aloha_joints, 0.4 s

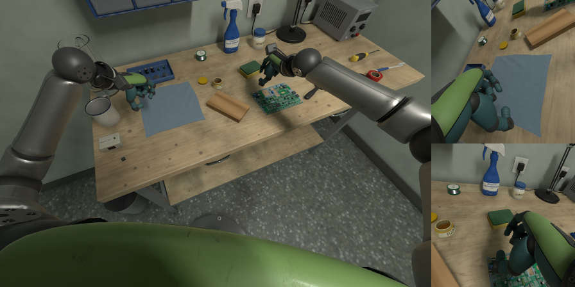R joints 73 34 -79 84 51 -44 66, 694 -75 88, 11 42 -90, 99 0 12, 19, tips 17 23 107, 17 70 108, 6 44 74, -10 40 66, -21 39 59. L joints 18 51 -4 121 59 -86 13, 474 307 107, -5 -5 -100, -95 31 3, 19, tips 17 -23 107, 17 -70 108, 6 -44 74, -10 -40 66, -22 -39 60. Camera 115 10 534, 49 8 -87, 16 -99 0
[0.310, 0.899, -0.071, 2.118, 1.031, -1.507, 0.235, 0.19, 0.017, -0.023, 0.107, 0.017, -0.070, 0.108, 0.006, -0.044, 0.074, -0.010, -0.040, 0.066, -0.022, -0.039, 0.060, 1.269, 0.598, -1.387, 1.468, 0.896, -0.774, 1.154, 0.20, 0.017, 0.023, 0.107, 0.017, 0.070, 0.108, 0.006, 0.044, 0.074, -0.010, 0.040, 0.066, -0.021, 0.039, 0.059]

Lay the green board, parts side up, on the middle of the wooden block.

[-0.247, 0.928, 0.378, 2.243, 1.234, -1.366, -0.143, 0.16, 0.017, -0.024, 0.106, 0.018, -0.067, 0.108, 0.006, -0.044, 0.074, -0.010, -0.040, 0.066, -0.021, -0.039, 0.060, 1.335, 0.623, -1.452, 1.377, 1.149, -0.755, 0.699, 0.16, 0.017, 0.024, 0.107, 0.017, 0.067, 0.108, 0.006, 0.044, 0.074, -0.010, 0.040, 0.065, -0.021, 0.039, 0.059]
